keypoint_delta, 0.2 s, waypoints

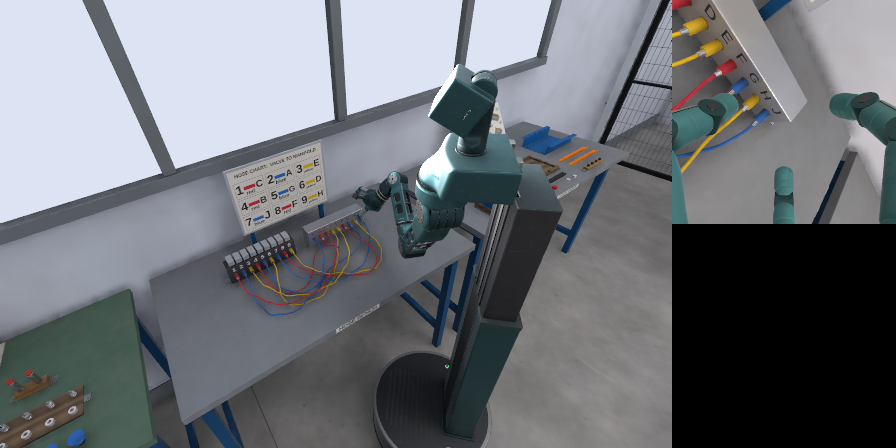R 51 848 1211, -42 63 65, 56 -39 73, 83, tips 0 -50 152, 43 25 152, -43 25 153. Base. Camera 1030, -5 62 79, 100 8 0

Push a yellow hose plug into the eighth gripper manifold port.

R509485486488488510497481510t500500500i500500500m500500500 B500500500
